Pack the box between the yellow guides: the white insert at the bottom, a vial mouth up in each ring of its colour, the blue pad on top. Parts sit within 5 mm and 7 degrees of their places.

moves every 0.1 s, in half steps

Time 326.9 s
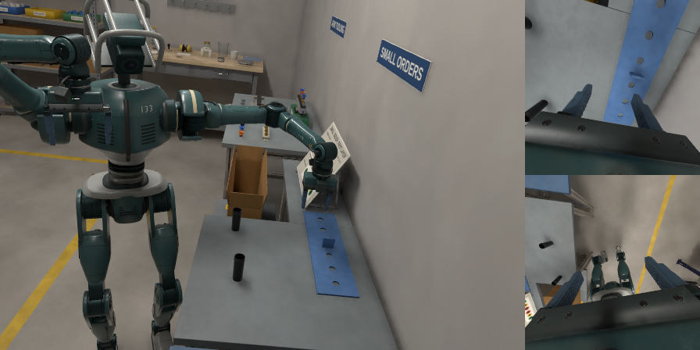C526 R399599467500600501406500466110e328556487 L565673544500600500600500499070e523610606

L514520502
L529542500
L546562505
L557576510
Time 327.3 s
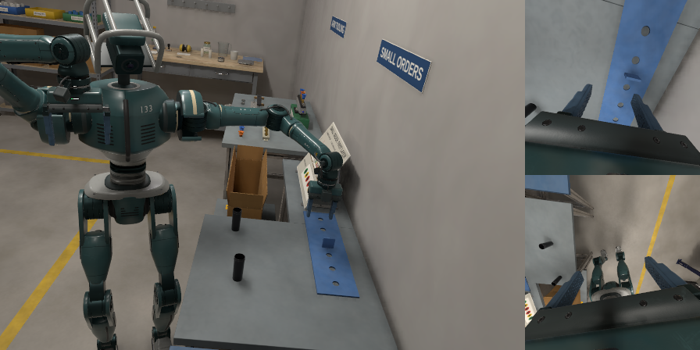C526 R399598467500600501406500467110e328556487 L573684545500600500600500499070e525611601

L560582508500498500500
L559580506
L548564505
L534546503
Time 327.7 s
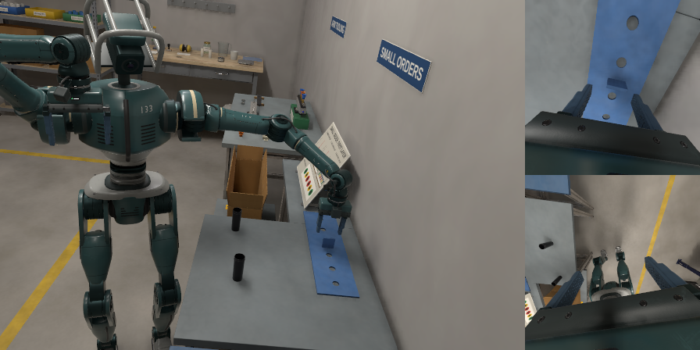C526 R399599466500600501406500467110e328556487 L584699546499600500600501500070e527617589

L518524503
hold
hold
hold
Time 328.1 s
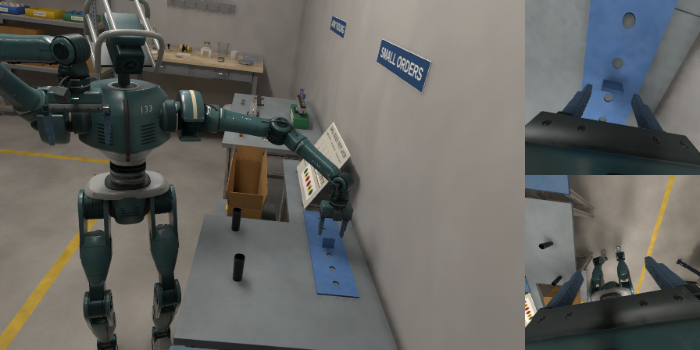C526 R399598466500600501406500467110e328556487 L585701547500600500600500499070e528619586

L502514501
L501530502
L499544502500502500500
L499550502500502500489
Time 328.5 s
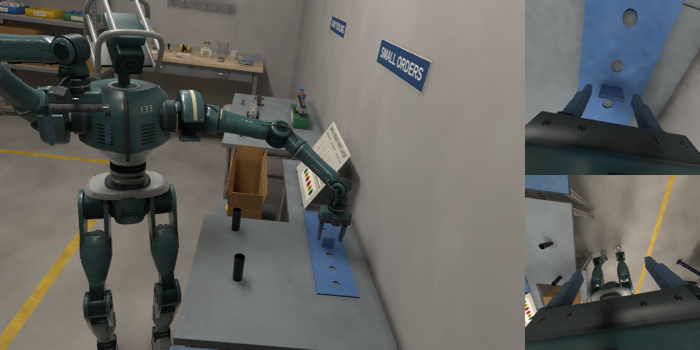C526 R399598466500600501406500467110e328556487 L585708547500600500600500499070e528621584

L500544500
L500530500
L500514500
L500504500
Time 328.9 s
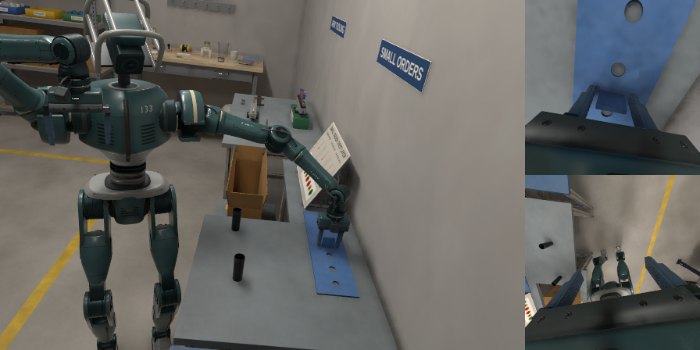C526 R399598466500600501406500467110e328556487 L585713547500600500600500499059e527625580

hold
L500500500500500500460
L500500500500500500460
L500500500500500500460
L500500500500500500460
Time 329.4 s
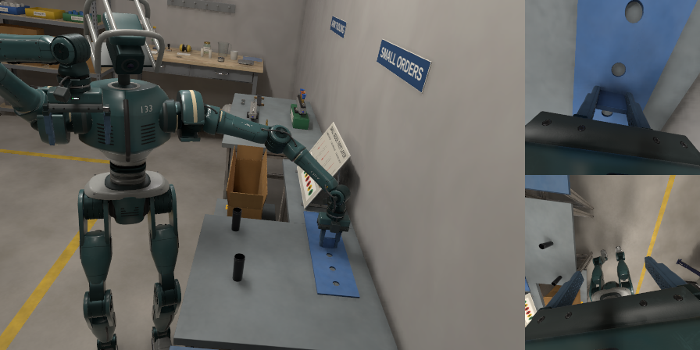C526 R399598466500600501406500467110e328556487 L585713547500600500600500498044e527625580

L500500500500500500460
L500500500500500500490
L500500500500500500490
L500500500500500500490
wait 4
L495476495
L493450488
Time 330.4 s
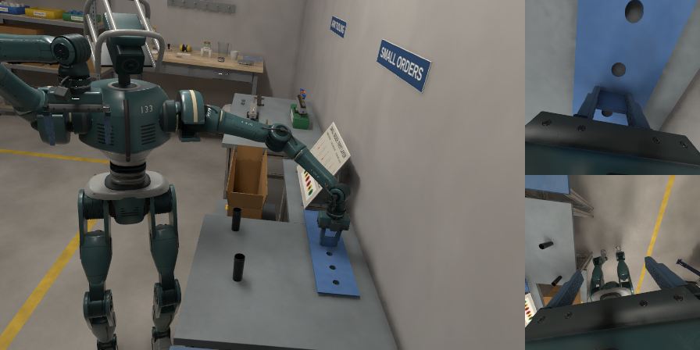C526 R399599466500600501406500467110e328556487 L585710546500600501600500498043e527624581

L496422493
L494406498
L477400502500506500500
L452408501500514500500
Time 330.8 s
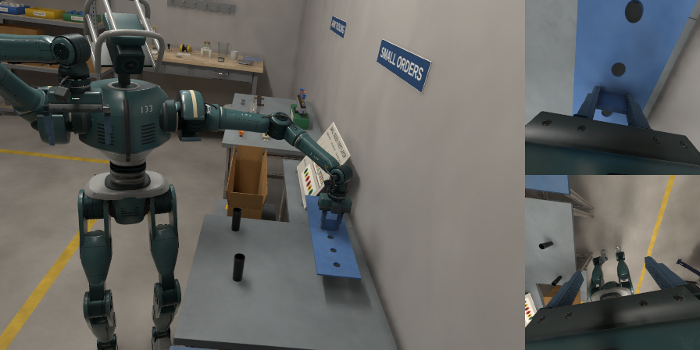C526 R399599466500600501406500467110e328556487 L582693545500600500600500497043e527615591

L420436503500522500500
L395466504500528500500
L379488504499532502500
L374498505501534502500e477486560
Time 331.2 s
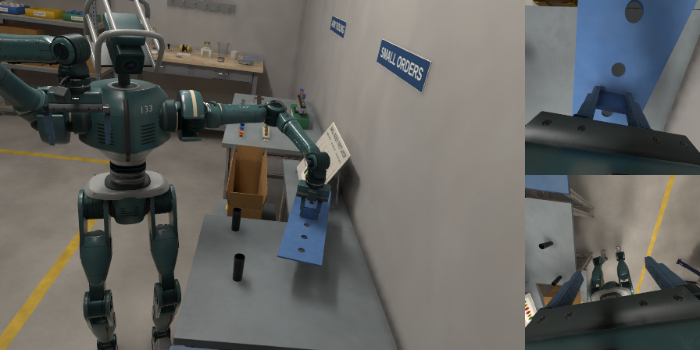C526 R399598466500600501406500467110e328556487 L558683546501600500597499474043e523609608

L372502504501536502500e478494550
L375502503499536502500
L377504503499534502500
L385504503501530502500
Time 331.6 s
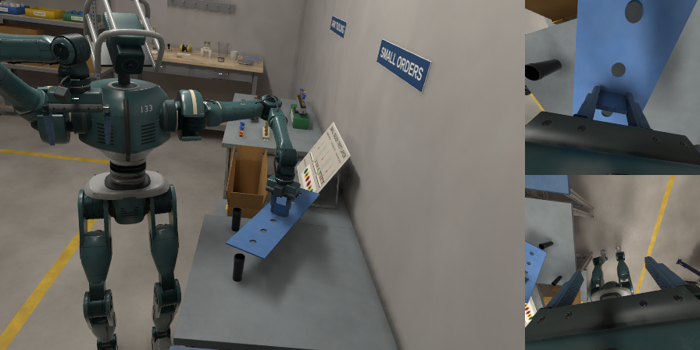C526 R399598466500600501406500467110e328556487 L532683547501600500587499451043e518607617

L410502502501524502500
L439502502499516502500
L470502502499508502500
hold
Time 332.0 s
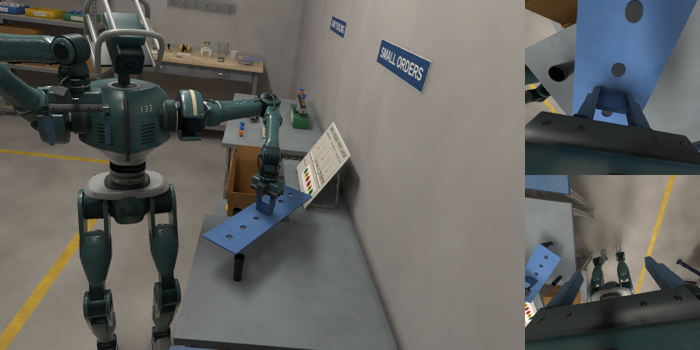C526 R399599466500600501406500467110e328556487 L521684547500600500582500442043e517606619

hold
hold
B499500501
B495501510
B487502526
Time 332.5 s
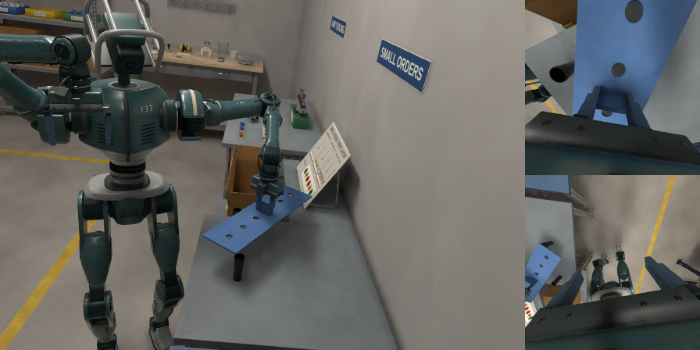C526 R400599467500600501406500466110e329556487 L521684549500600500582500443043e516606621

L499500502 B477503544
B470503557
B467503563
B467503562
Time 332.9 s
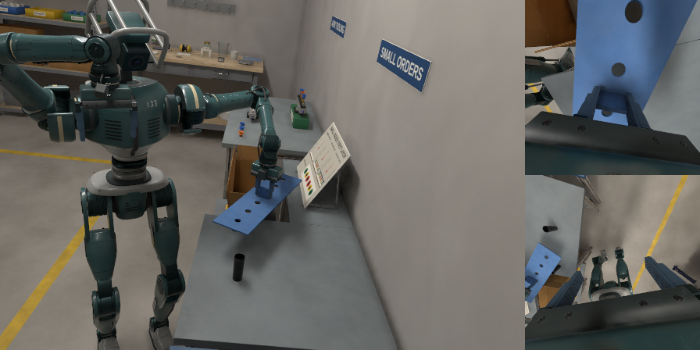C526 R411598479500600501411500454110e340556489 L520684576500600500589500454043e504606651

B471503554
B479503541
B488502524
B495502512
